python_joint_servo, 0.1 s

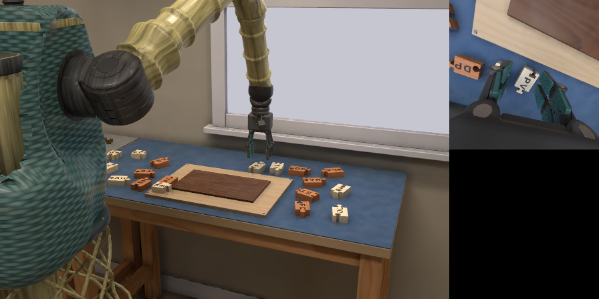R joints 122 15 1 90 -17 -33 2, 800 -355 85, -1 0 -100, -1 100 0, 55. Torso joints 717. Base. Camera -841 -752 678, 90 29 -33, 30 -95 -1
arm.servo_j([2.135, 0.267, 0.024, 1.574, -0.296, -0.573, 0.030])
arm.gripper.move(0.055)
torso.move(0.717)
base.move(0.000, 0.000, 0.000)

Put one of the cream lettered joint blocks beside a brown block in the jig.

arm.servo_j([2.087, 0.307, 0.031, 1.467, -0.311, -0.624, -0.017])
